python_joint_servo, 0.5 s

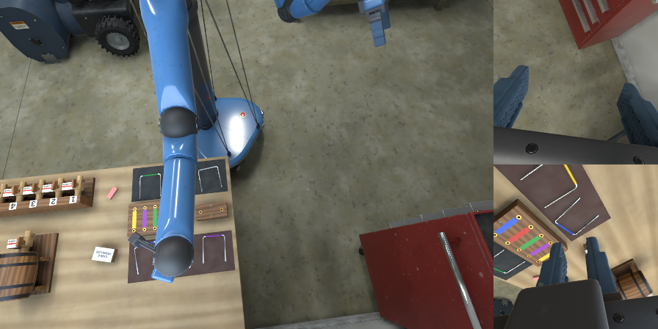R joints 56 49 55 -20 -102 -73, 361 -773 236, -27 -20 -94, 23 -96 14, 24. L joints -12 29 121 0 -110 -161, 607 98 398, 62 -14 -77, 4 -98 21, 94. Torso joints 754. Base. Camera 545 -663 964, -16 31 -94, 88 48 0
right.servo_j([0.985, 0.853, 0.967, -0.349, -1.784, -1.281])
right.gripper.move(0.024)
left.servo_j([-0.218, 0.498, 2.119, 0.003, -1.924, -2.802])
left.gripper.move(0.094)
torso.move(0.754)
base.move(0.000, 0.000, 0.000)

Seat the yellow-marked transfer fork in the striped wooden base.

right.servo_j([1.014, 1.018, 0.673, -0.397, -1.681, -1.613])
